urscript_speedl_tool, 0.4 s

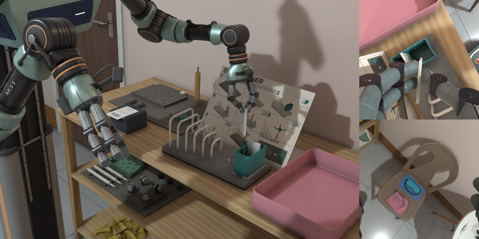R -104 375 647, 52 75 -40, -3 -45 -89, 126, tips 0 -75 146, 12 74 147, -12 74 147. L 220 566 1275, 17 96 -24, -96 10 -27, 0, tips 0 9 145, 12 -7 146, -12 -7 146. Base. Camera 1606, 1 43 90, 100 -1 0

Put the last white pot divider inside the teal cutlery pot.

speedl(in_tool([0.000, 0.000, 0.000, 0.00, 0.00, 0.00]), a=5) # right
rq_move(0) # right
set_thumb([0.000, 0.000, 0.000]) # right
set_index([0.000, 0.000, 0.000]) # right
set_middle([0.000, 0.000, 0.000]) # right
speedl(in_tool([0.048, -0.022, 0.021, 0.14, -0.04, -0.71]), a=5) # left
rq_move(254) # left
set_thumb([0.000, 0.000, 0.000]) # left
set_index([0.000, 0.000, 0.000]) # left
set_middle([0.000, 0.000, 0.000]) # left
set_base([0.000, 0.000, 0.000])
